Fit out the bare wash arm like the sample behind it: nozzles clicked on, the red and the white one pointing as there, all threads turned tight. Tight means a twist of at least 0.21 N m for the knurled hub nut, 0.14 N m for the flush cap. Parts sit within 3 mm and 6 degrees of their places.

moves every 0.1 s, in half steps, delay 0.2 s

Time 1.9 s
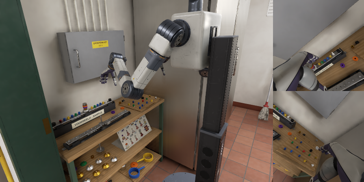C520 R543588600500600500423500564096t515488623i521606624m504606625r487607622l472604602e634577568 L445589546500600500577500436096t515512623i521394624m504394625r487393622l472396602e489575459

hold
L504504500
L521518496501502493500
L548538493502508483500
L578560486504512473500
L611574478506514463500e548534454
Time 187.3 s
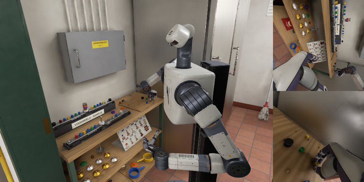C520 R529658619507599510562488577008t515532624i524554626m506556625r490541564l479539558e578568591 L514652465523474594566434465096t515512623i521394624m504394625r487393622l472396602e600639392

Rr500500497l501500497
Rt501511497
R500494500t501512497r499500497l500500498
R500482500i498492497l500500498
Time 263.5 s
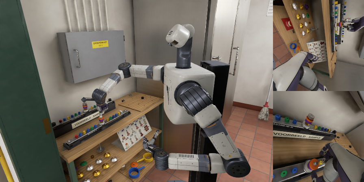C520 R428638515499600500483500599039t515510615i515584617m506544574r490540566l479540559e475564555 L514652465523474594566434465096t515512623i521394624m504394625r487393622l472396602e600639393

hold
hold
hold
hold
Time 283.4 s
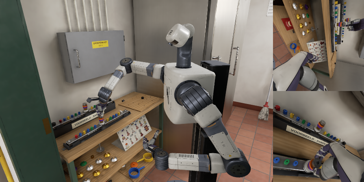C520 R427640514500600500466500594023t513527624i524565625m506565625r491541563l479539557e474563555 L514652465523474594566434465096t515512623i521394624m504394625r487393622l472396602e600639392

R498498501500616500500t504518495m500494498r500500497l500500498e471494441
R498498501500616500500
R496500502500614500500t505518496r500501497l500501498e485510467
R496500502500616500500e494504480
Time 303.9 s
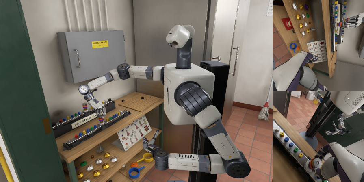C520 R427641514501600501580500440023t514527624i524565625m506565625r490542556l478542551e475569555 L514652465523474594566434465096t515512623i521394624m504394625r487393622l472396602e600640392

R499500503499614503500
R499500503499608503500
R499500503499572503500
hold
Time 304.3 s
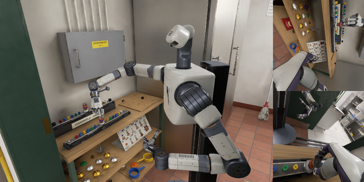C520 R427641514501600501514500401023t515527624i524565625m506566625r490542556l478542551e488568572 L514652465523474594566434465096t515512623i521394624m504394625r487393622l472396602e600640392

hold
hold
R501500502
R501500502500498500500t502509498i499495499m500496499
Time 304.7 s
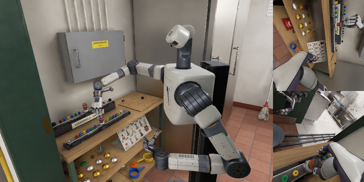C520 R427641514500600500501500400023t515527624i524565625m506566625r490542556l478542551e491567575 L514652465523474594566434465096t515512623i521394624m504394625r487393622l472396602e600640392

R501500502500492500500t500499500i500499500m500499500
R501500502500466500500t500498500i500502500m500502500
R501500502500426500500t500496500i500504500m500504500
R498500501500396500500
R497502499500384500500
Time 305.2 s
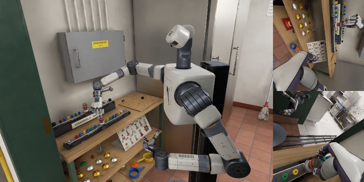C520 R427641515500600500518500402027t515525624i524567626m506568626r490542556l478542551e486569571 L514652465523474594566434465096t515512623i521394624m504394625r487393622l472396602e600640392

R499500498502384499500
R502500499502384499500
R502498499502384499500r500500503l501498502e453492419
R500500500502382499500r500499503l500499503
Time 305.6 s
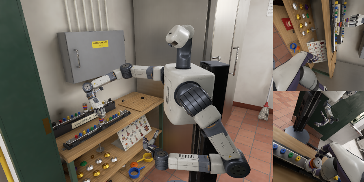C520 R427641515500600500583500445033t515523624i524570626m506570626r490542556l478542551e474571554 L514652465523474594566434465096t515512623i521394624m504394625r487393622l472396602e600640392

R497498499502384499500r500498507l501498505
R499500498502384499500r500499505l500499504
R500500500502382499500r500500504
R501500502500382500500r500500502l500500502e501462497
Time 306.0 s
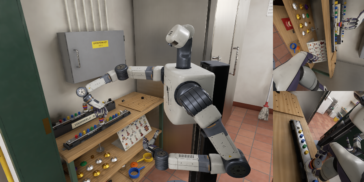C520 R427641515500600500597500524033t515522624i524570626m506570626r490540561l478540555e468568543 L514652465523474594566434465096t515512623i521394624m504394625r487393622l472396602e600640392

R500500500500384500500t500501500r500500502
R500500500500384500500r500500502l501500502
R500500500500386500500r500500502
R500500500500386500500
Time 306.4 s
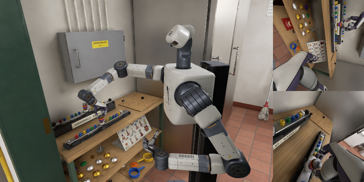C520 R427641515500600500547500588032t515523624i524570626m506570626r490540564l478540558e469561544 L514652465523474594566434465096t515512623i521394624m504394625r487393622l472396602e600640392

R500500500500386500500
R502500499500386500500
R502500499500386500500e549492576
R501500502500386500500
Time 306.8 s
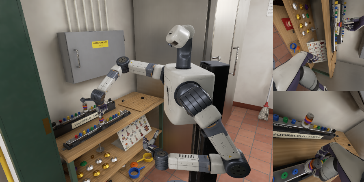C520 R427641515500600500467500594032t515523624i524570626m506570626r490540566l479540559e475555555 L514652465523474594566434465096t515512623i521394624m504394625r487393622l472396602e600640392

R501500502500386500500e571520592
R500500500498386501500e580532592
R499500503498410501500e569534572
R497498504499454503500
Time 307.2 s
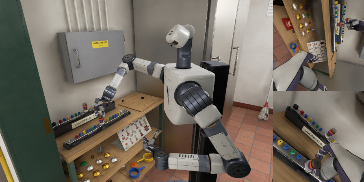C520 R427641514501600501408500540032t515523624i524570626m506570626r490540566l479540559e489558572 L514652465523474594566434465096t515512623i521394624m504394625r487393622l472396602e600640392

hold
hold
hold
R501500502499504498500t500505500i500493500m500494500
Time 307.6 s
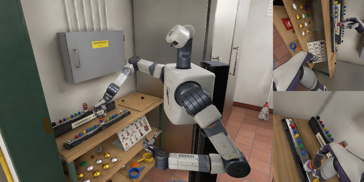C520 R427641514499600501400499510032t515523624i524570626m506570626r490540566l479540559e494560577 L514652465523474594566434466096t515512623i521394624m504394625r487393622l472396602e600640392

R501500502499506498500
R498500501500514500500t500505500i500493500m500494500
R500502500500528500500t500503499i499496499m500498499
R500502500500562500500t501511497i499494498m500496498r500500498l500500499
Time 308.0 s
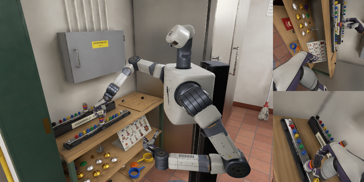C520 R427641515500600500401500513026t515525625i524567626m506566626r490540566l479540559e493560576 L514652465523474594566434466096t515512623i521394624m504394625r487393622l472396602e600640392

R500502500500594500500t503517495i498491497m499494497r500500497l500500497
R499500498500610500500t504518495i499490497m499494497
R497500499502614499500r500500497l501501498e434510422
R497500499502614499500m500495498r500500497l501501498
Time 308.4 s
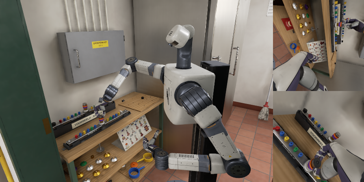C520 R427641515500600499419500559022t513527624i524565626m506564625r490540564l478540557e483562567 L514652465523475594566434466096t515512623i521394624m504394625r487393622l472396602e600640392

R497500499502616499500i498491497l501501498
R497500499502616499500r500500497l500500498e459508431
R497500499502616499500e464492431
R496500502501616502500t506517495r500501497l500500498e470486439
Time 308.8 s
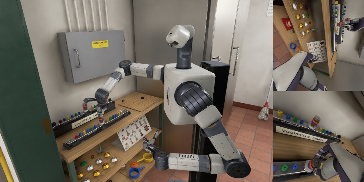C520 R427641515500600500486500599022t513527624i524565626m506564624r490540561l479541554e473565552 L514652465523474594566434465096t515512623i521394624m504394625r487393622l472396602e600640392

R496500502501614502500e481494456
R496498502500616500500
R497500504500616500500i498490497r500501498l500501498
R497500504500616500500
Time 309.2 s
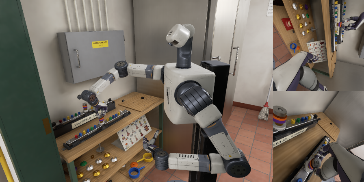C520 R427641514500600500562500578022t513528624i524566626m506564624r490541558l478541552e468565542 L514652465523474594567434465096t515512623i521394624m504394625r487393622l472396602e600639392

R497500504500616500500
R500500504500618500500t506516496m500496499r499502499
R500500504499616503500e524506555
R498500505499616503500
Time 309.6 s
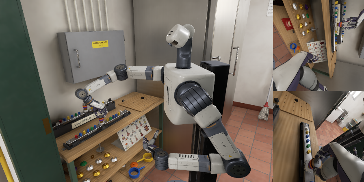C520 R427641514500600501600499508022t514528624i524566626m506564624r490542556l478542551e469571545 L514652465523474594566434465096t515512623i521394624m504394625r487393622l472396602e600639392

R501500506498616501500
R501500506498618501500
R500500504498616501500
R502500504500616500500
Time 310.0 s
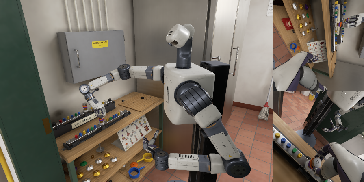C520 R427641514500600501574500433022t514527624i523566626m506564625r489543556l478542551e478571560 L514652465523474594566434465096t515512623i521394624m504394625r487393622l472396602e600639392

R502500504498610501500
R502500504498572501500
hold
R501500502498506501500
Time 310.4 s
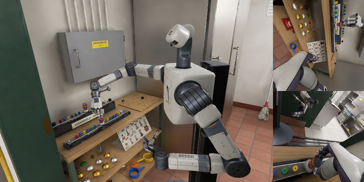C520 R427641514501600501507501400022t513528624i524566626m506564625r489543556l478542551e490569575 L514652465523474594566434465096t515512623i521394624m504394625r487393622l472396602e600639392

Rt509516496i498489497m500494498
hold
R503500501500498500500t505508498i499494498m500497499
R503500501500494500500t499500500i501500500m500499500
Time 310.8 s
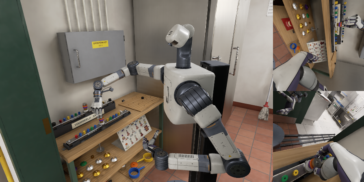C520 R427641514500600500502500400022t512528624i524566626m506565625r489543556l478542551e491569575 L514652465523474594566434465096t515512623i521394624m504394625r487393622l472396602e600639392

R501500502500470500500t500498500i500502500m500502500
R501500502503434501500t500496500i500504500m500504500
R500500500502406499500m500504500
R500500500500398500500i500502500
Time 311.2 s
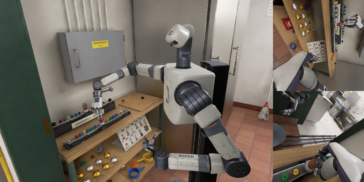C520 R427641515500600500517500401026t512526624i524568626m506567625r489543556l478542551e487570571 L514652465523474594566434466096t515512623i521394624m504394625r487393622l472396602e600639392

R499500498500396500500
R500500500500396500500t502499500r500499502l500499501
R499498498502396499500r500498506l501498505
R497500499502396499500m501501500r500498504l500499504
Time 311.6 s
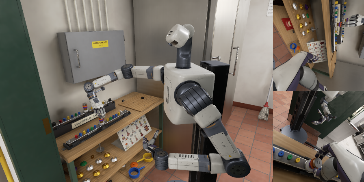C520 R427641515500600500578500437032t512523624i524571626m506570625r489543556l478542551e475572556 L514652465523474594566434466096t515512623i521394624m504394625r487393622l472396602e600639392

R497498499502394499500t501500501r500499507l501499506
R498498501500396500500r500499505e480476457
R500500500500418500500t501500500r500499505l501499504
R500500500502458499500r500500502
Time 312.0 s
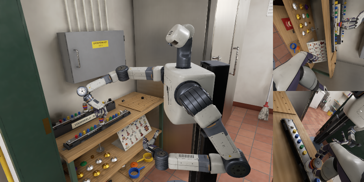C520 R427641514500600500600500506033t514523624i524571626m507571625r490541563l478540557e469570544 L514652465523474594566434465096t515512623i521394624m504394625r487393622l472396602e600639392

R500500500r500500501
R498500501501498502500
hold
hold
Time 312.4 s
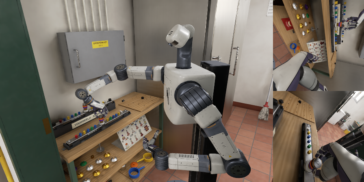C520 R427641514501600500594499533033t515523624i524571626m507571625r490540566l479539559e468569543 L514652465523474594566434465096t515512623i521394624m504394625r487393622l472396602e600640392

hold
hold
R500500500
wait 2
R501500497500502500500t500504500i500494500m500495500
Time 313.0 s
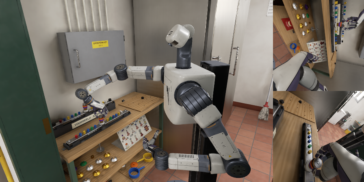C520 R427641514500600500594500534033t515523624i524571626m507571625r490540566l479539559e468569543 L514652465523474594566434465096t515512623i521394624m504394625r487393622l472396602e600640392

R501500497500506500500
R502500499500514500500t500504500i500493499m500495500
R500500500500528500500t500501500i500499499m500500499
R500500500500556500500t501506499i499495499m499497499r500500499
R499500498500584500500t502512497i498493498m499494498r500500497l500500498e512510528
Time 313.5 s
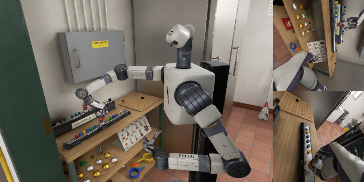C520 R427641514500600501597500524026t514525624i524566626m507567626r490540566l479539559e469569543 L514652465523474594566434465096t515512623i521394624m504394625r487393622l472396602e600640392

R500500500500598500500t503517495i498490497m499492497l501500497
R501500502498600501500m500494498r500500497
R501500502498598501500t506516496i499490498m500493498r500500497l501501497
R500500500498596501500t508516496e541496569
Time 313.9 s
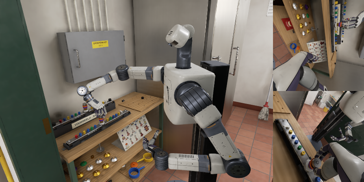C520 R427641514500600501592500461022t510527623i524565625m506565624r490540563l479539557e472571551 L514652465523474594566434466096t515512623i521394624m504394625r487393622l472396602e600640392

R500500500500480500500t510516496i498491498r500500497l500500498
Rt512516496r500501497l500500498
hold
R502500504i498490497m500495498r500501497l500501498
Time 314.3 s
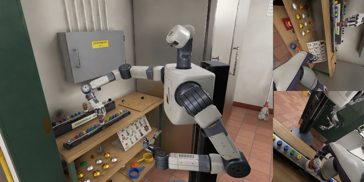C520 R427641514500600501588500453022t513527624i524565626m506564625r490540560l479539554e473571553 L514652465523474594566434465096t515512623i521394624m504394625r487393622l472396602e600640392

hold
Rt505512497i499493498m500496498
R502500504500494500500t502503500i500498500m500499500r500500501l500500501
R504500507500484500500t500499500i500501500m500501500
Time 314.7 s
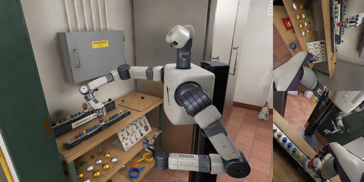C520 R427641514500600500589500454022t513527624i524565626m506564625r490541557l478540552e473571553 L514652465523474594566434465096t515512623i521394624m504394625r487393622l472396602e600640392

R504500507500462500500t500497500i500504500m500503500l500499501
R502500504500448500500t501496500i500505500m500504500
R502500499500462500500i500504500
R499500498t501499500
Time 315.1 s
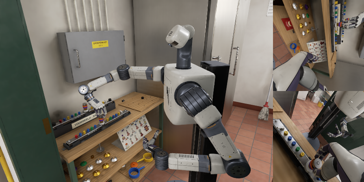C520 R428641515500600500597500475030t513523624i524569626m506567625r490541558l478540553e472571550 L514652465523475594566434466096t515512623i521394624m504394625r487393622l472396602e600640392

Rt501501500i500502500m500502500r500500502l501500502
R500500500t501501500i500501500r500500504l501500503
Rt501501500i499497499m500499500r500498505l501499504
Rt501505500i499492499m500495500r500499506l500500505
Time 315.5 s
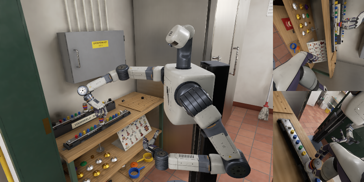C520 R427641515500600500598500481033t514523624i524572626m506570625r490541560l479539555e471571549 L514652465523474594566434465096t515512623i521394624m504394625r487393622l472396602e600640392

R499500498
Rt501501500m500495500
Rt501505499m500497499
R500500500500502500500t501517496i499493498m500493497r500500498l501500498
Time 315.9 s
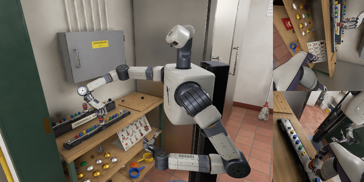C520 R427641514500600500598500481026t515524624i524566625m506566626r490540566l478539560e471571548 L514652465523474594566434465096t515512623i521394624m504394625r487393622l472396602e600640392

Rt502528491i498488496m500488495r500500497
R500500500500510500500t503529489i498486495m500488494r500500497l501500497
R502500499500520500500t503529489i498485495m500486494r500500497
R502500499500526500500m499486494r500500497l501500498
R502498499500526500500t505529490r500500497l500500498
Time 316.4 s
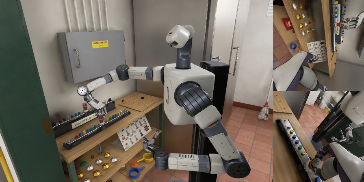C520 R427641514500600500597500476022t514527624i524565625m506565625r490540563l479539557e471571550 L514652465523474594566434465096t515512623i521394624m504394625r487393622l472396602e600640392

R502498499500528500500r500500497l500500498
R501500497498528501500
R501500497498528501500t509529490r500501497l500501498
R499500498500528500500
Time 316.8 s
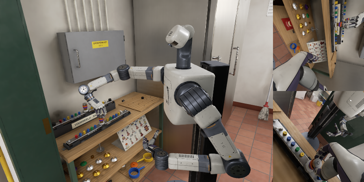C520 R428641514500600500590500456021t510527624i524563625m506565625r490540559l479539554e473571553 L514652465523474594566434466096t515512623i521394624m504394625r487393622l472396602e600640392

R499498498500524500500t512529490l500501498
R499498498500518500500
R499500498500514500500t514529489r499501499l500501499
R500500500500512500500
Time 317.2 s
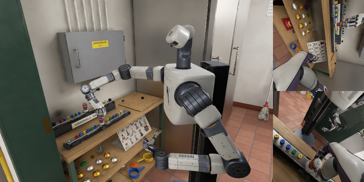C520 R427641514500600500582500443021t508528623i524563625m506565625r490541557l478541552e475571556 L514652465523474594566434466096t515512623i521394624m504394625r487393622l472396602e600640392

R500498500498510501500
R500498500498510501500t515529489r500502499l500501499
R500500500500512500500
R500500500500512500500t516529489m500485494
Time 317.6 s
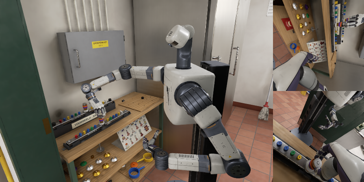C520 R427641514500600500578500438021t509528623i525563625m506565625r490542557l478542552e476572558 L514652465523474594566434466096t515512623i521394624m504394625r487393622l472396602e600640392

R500498500500512500500
R500500500500512500500t517530489i497486495m499485494
R500500500500510500500
R500500500500510500500t518530488
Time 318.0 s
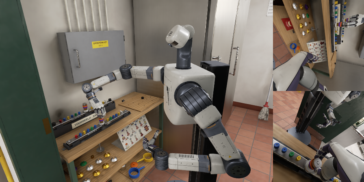C520 R427641514500600500574500432021t509528623i525563625m507565625r490543556l478542551e477572559 L514652465523474594566434465096t515512623i521394624m504394625r487393622l472396602e600640392

R500500500500500500500
hold
Rt519530488
hold
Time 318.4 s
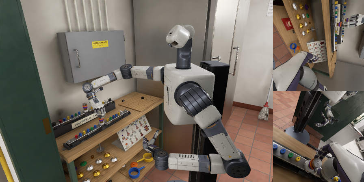C520 R427641514500600500573500431021t510528624i525563625m506565625r490543556l478542551e477572559 L514652465523474594566434466096t515512623i521394624m504394625r487393622l472396602e600640392

hold
R500500500500492500500t516528490m500487495
R500498500500482500500t508513497i498494498m500494498
R502498499502480499500t499500500i500501500m500501500
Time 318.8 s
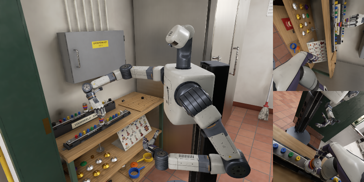C520 R427641514500600500574500432021t512527624i525564625m506564625r490543556l478542551e477572559 L514652465523474594566434465096t515512623i521394624m504394625r487393622l472396602e600640392

R502496499502486499500t499497500i500502500m500503500
R500488500500492500500t499496500i500504500m500505500
R502480504t501490500i500511500m500512500r500499502l500499501
R513478520501490502500t503491500i499510500m500509500r500498506l501498505
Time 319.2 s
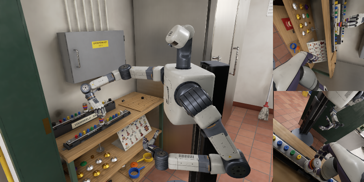C520 R427640514501600500581500442026t511525624i525566625m506566625r490543556l478542551e475571556 L514652465523474594566434465096t515512623i521394624m504394625r487393622l472396602e600640392

R528484540500482500500t503495500r500499504l501497505
R542492564500472500500r500497504l500499504
R553498580500464500500r500498504l500500503
R558500589500460500500
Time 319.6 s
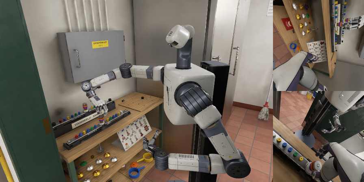C520 R431637519500600500587500450045t514516624i524576625m506576625r490541561l478540555e479569562 L514652465523474594566434465096t515512623i521394624m504394625r487393622l472396602e600640392

R559502591499460498500
R558502589501460497500r500500502l500500501
R560504588502460499500r500501502
R559504587502460499500e553488545
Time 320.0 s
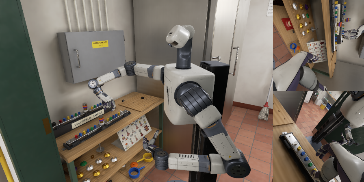C520 R443637538500600500597500476045t514517624i524576625m506576625r490539564l478540558e489568573 L514652465523474594566434465096t515512623i521394624m504394625r487393622l472396602e600640392

R558504589500460500500l501500501
R557502588500460500500
R557504588502460499500l501499501
R559508587502460499500
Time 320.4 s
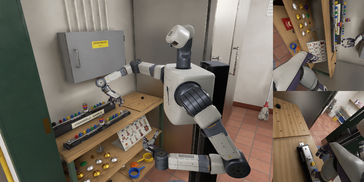C520 R455638556499600500600501505045t514517624i524576625m506576625r490540566l478540559e501566583 L514652465523474594566434465096t515512623i521394624m504394625r487393622l472396602e600640392

R559508587502460499500
R557508588502460499500
R558510589501460497500
R557512588499460498500
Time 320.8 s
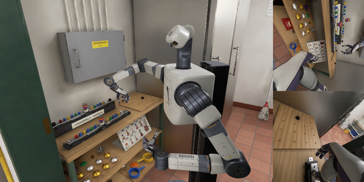C520 R467639574499600500594501533045t514517624i524576625m506576625r490540566l479539560e517567591 L514652465523474594566434465096t515512623i521394624m504394625r487393622l472396602e600640392

R557514588500460500500
R559516587501460502500
R560516588502460499500
R559516587502460499500
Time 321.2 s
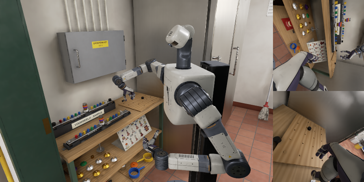C520 R479642593500600500581500559045t514517624i524576625m506576625r490540566l479539560e536570596 L514652465523474594566434465096t515512623i521394624m504394625r487393622l472396602e600640392

R557518588502460499500e601514499
R557520588500460500500e598518494
R558522589500460500500
R560524588501460502500
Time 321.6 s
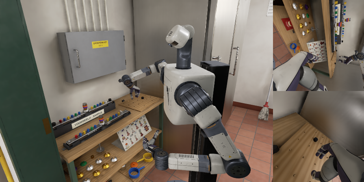C520 R491645611500600500561500579045t514517624i524576625m506576625r490540566l479539560e556573596 L514652465523474594566434465096t515512623i521394624m504394625r487393622l472396602e600640392

R559524587501460502500
R552522579501464502500
R541518566500470500500e551498485
R531516551502478499500e536504488
